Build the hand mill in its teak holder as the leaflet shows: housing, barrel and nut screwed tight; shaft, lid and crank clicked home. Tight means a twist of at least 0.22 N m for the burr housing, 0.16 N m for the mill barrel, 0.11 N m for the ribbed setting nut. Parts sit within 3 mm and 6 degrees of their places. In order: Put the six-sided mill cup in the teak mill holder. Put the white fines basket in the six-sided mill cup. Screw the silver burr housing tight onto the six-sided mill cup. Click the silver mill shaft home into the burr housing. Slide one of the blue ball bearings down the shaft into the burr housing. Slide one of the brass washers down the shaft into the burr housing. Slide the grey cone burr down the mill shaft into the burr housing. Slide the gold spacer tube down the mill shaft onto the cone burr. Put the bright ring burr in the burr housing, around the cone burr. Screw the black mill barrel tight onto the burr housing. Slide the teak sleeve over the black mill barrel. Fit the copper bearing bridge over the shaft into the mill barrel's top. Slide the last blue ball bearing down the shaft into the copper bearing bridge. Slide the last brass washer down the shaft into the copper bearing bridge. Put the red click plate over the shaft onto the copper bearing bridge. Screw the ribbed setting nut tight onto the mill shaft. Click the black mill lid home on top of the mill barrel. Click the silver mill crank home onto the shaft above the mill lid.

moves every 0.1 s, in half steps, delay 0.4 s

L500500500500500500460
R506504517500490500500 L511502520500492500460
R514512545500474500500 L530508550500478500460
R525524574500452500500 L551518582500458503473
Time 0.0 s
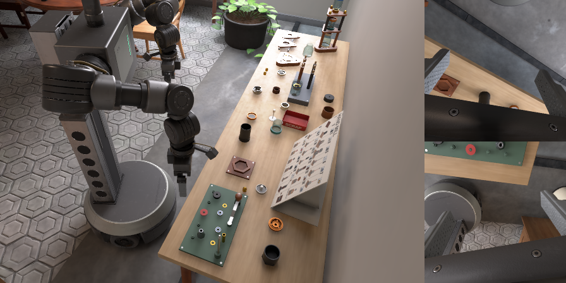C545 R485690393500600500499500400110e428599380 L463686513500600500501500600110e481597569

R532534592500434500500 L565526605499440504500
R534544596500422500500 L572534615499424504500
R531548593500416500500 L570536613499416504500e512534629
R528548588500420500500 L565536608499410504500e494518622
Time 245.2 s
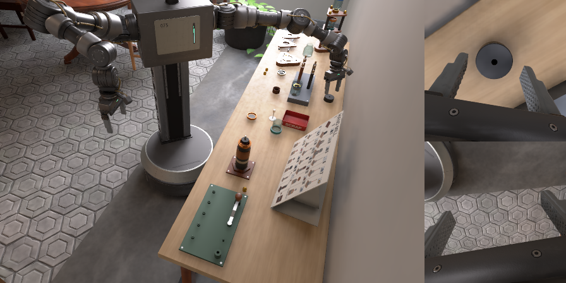C545 R410709478500600500476500403110e361611503 L681753603508598481409500459067e616662629

L499554501501502499500
L497566503
L500550500
L500528500
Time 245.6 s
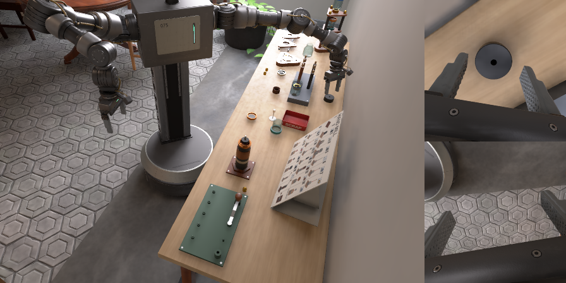C545 R410709478500600500476500403110e361611503 L681754603509598481409500459067e616663628

hold
hold
L500500500500500500460
L500500500500500500460
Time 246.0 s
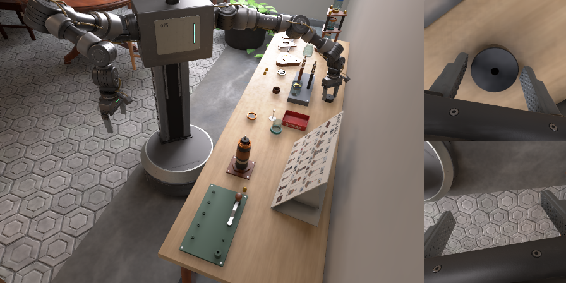C545 R410709478500600500476500403110e361611503 L681764603508598482408500460067e615669626

L500500500500500500460
hold
hold
L500500500500500500460
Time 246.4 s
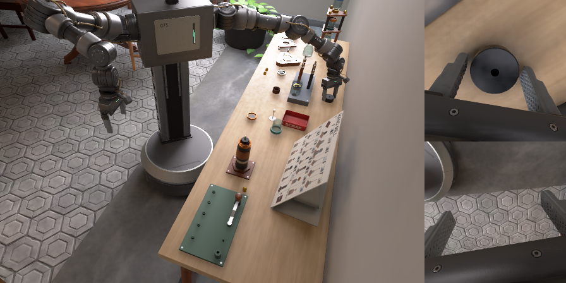C545 R410709478500600500476500403110e361611503 L681765603509598481408500460067e615669625

L500500500500500500490
L500500500500500500490
L500500500500500500490
hold
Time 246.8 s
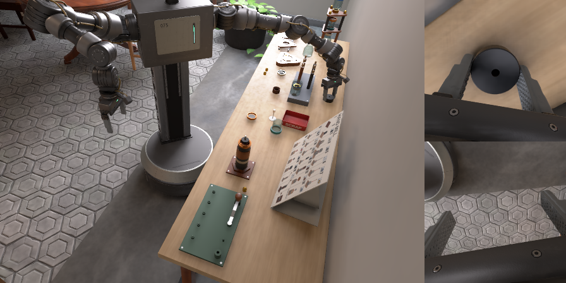C545 R410709478500600500476500403110e361611503 L681764603509598481409500460055e615669626

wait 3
L484484487
L468468470
L441454443
L421452426
L407450415
L404452412
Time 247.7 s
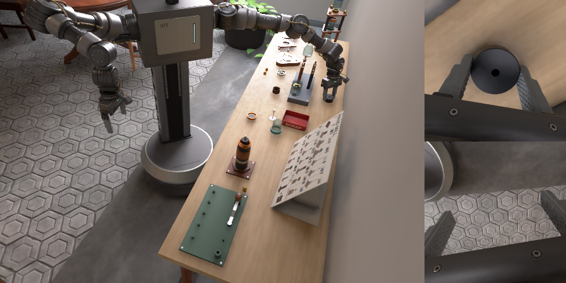C545 R410709478500600500476500403110e361611503 L678762601509598481409501459055e615665629

L404454412500502503500
L401456409
L404456409500504500500
L404456409
